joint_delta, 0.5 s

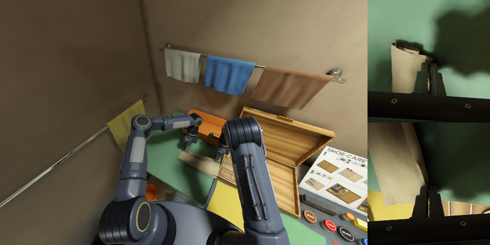R joints -33 68 -40 81 29 67 -83, 468 -83 21, -36 11 -93, 90 -24 -37, 2. L joints 16 76 50 71 -64 94 -58, 495 113 21, -38 10 -92, 89 -24 -40, 3. Torso joints 579. Base. Head 15 45. Camera 53 22 736, 68 18 -71, 26 -97 0

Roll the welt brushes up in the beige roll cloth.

R487493495520500466500512 L509490503524488472509511 B500500500 E501500
